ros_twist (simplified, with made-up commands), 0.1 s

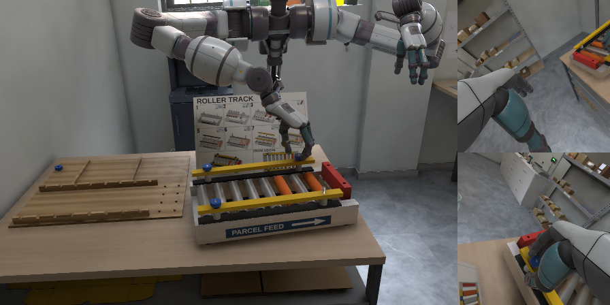R 686 -37 990, 2 5 -100, 74 67 5, 42, tips 22 31 153, 34 87 155, 10 99 157. L 524 380 1179, 0 0 -100, -100 0 0, 119, tips 21 14 152, 30 -130 154, 6 -130 154. Base. Camera 1812 -274 1512, -91 2 -42, 4 100 -5

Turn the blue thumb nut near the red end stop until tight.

right_twist: {linear: {x: 0.118, y: -0.002, z: 0.000}, angular: {x: 0.00, y: 0.00, z: 0.00}}
right_gripper: {position: 0.033}
right_thumb: {thumb_x: 0.000, thumb_y: 0.000, thumb_z: 0.000}
right_index: {index_x: 0.000, index_y: 0.000, index_z: 0.000}
right_middle: {middle_x: -0.001, middle_y: -0.024, middle_z: -0.009}
left_twist: {linear: {x: 0.000, y: 0.000, z: 0.000}, angular: {x: 0.00, y: 0.00, z: 0.00}}
left_gripper: {position: 0.119}
left_thumb: {thumb_x: 0.000, thumb_y: 0.000, thumb_z: 0.000}
left_index: {index_x: 0.000, index_y: 0.000, index_z: 0.000}
left_middle: {middle_x: 0.000, middle_y: 0.000, middle_z: 0.000}
cmd_vel: {linear: {x: 0.000, y: 0.000}, angular: {z: 0.00}}
